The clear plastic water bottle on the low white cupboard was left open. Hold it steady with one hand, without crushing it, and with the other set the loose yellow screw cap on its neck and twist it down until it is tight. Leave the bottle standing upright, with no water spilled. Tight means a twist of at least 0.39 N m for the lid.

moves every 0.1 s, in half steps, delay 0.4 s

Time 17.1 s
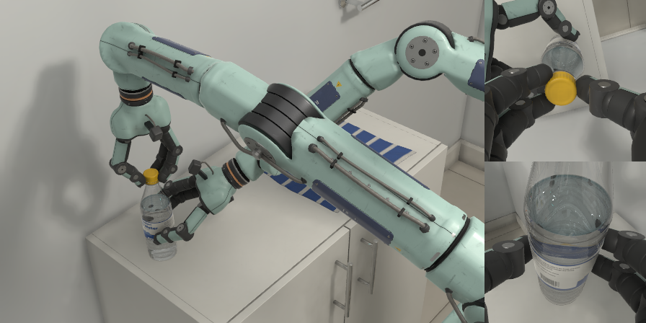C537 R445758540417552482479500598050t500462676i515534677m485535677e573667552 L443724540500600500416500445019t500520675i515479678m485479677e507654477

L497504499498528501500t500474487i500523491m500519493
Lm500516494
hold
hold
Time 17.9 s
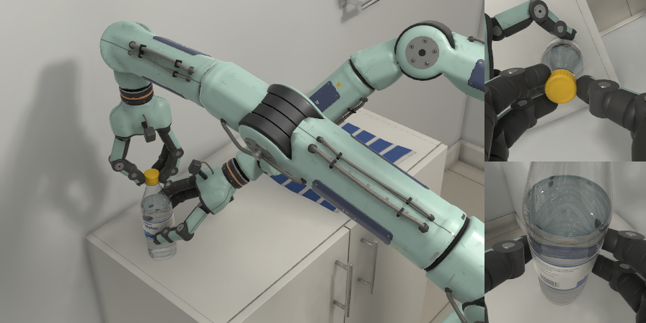C537 R445758541416552482479500598050t500462676i515534677m485535677e573667552 L443724540500600500409500459018t500520675i515477678m485481677e506655478

Rm500501500 L499488498i500500499m500499500
L498476496503500501500t500501500i500500499m500499500
Rt500501500i500501500 L499464494514500502500t500504500i500496500m500495500
Rt500500499m500500499 L501458488523500502500t500510500i500492500m500489500
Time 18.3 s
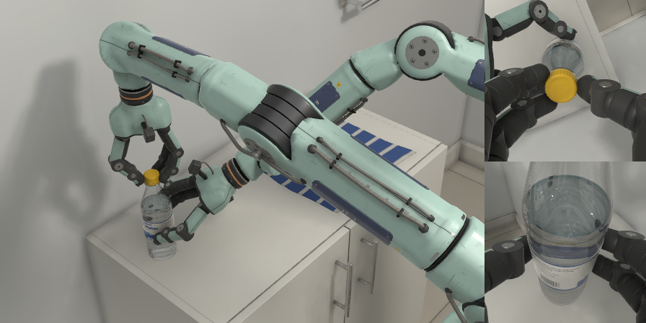C537 R445758540417552482478499598052t500461676i515535677m485536677e573667552 L443724540500600500408501460022t500522676i515475679m485481677e506655477

R511498499t500496500i500505500m500503500 L502460477528500503500t500513501i500489500m500486501
R521496502t500491500i500510500m500508500 L504466470530500504500t500513501i500489500m500486501e492430387
R529494506t500487500i500515500m500513501 L505468463530500504500t500512501i500490500m500487501
R544488510t500488500i500513500m500513500 L507466453532502503500t500512500i500489500m500488500
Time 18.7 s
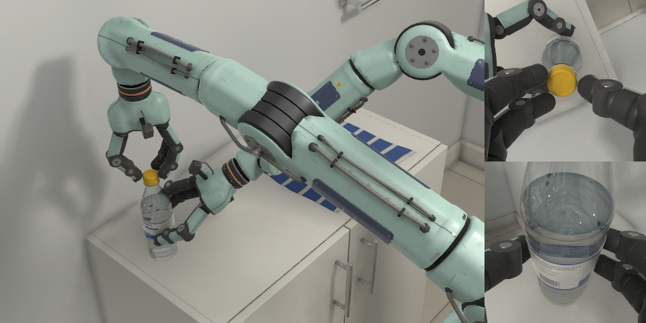C537 R445758541417552481478500598056t500459676i515537678m485539677e574668552 L443719539499600507408502460027t500525676i515473678m485477677e506646469

R564484514t500489500i500511500m500512500 L509468443537502503500t500512500i500489500m500488500
R575478518t500490500i500510500m500510500 L508470441537500503500t500512500i500488500m500488500e522452380
R574476517t500490500i500511500m500511500 L507472444535498504500t500511500i500489500m500489500
R570476518t500489500i500511500m500511500e539448522 L506476451534500502500
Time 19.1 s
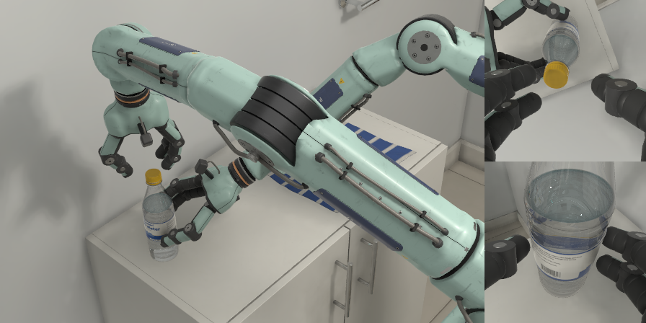C537 R452757541417552481478500598081t500447676i515550678m485550678e576661552 L444710531497595530408509462061t500542677i515459678m485459678e505632445

R565476516t500489500i500511500m500511500 L504482456532502503500
R559474513t500493500 L504486461530502504500
R554476512 L505486467529500502500
R547478511 L504486470527500501500
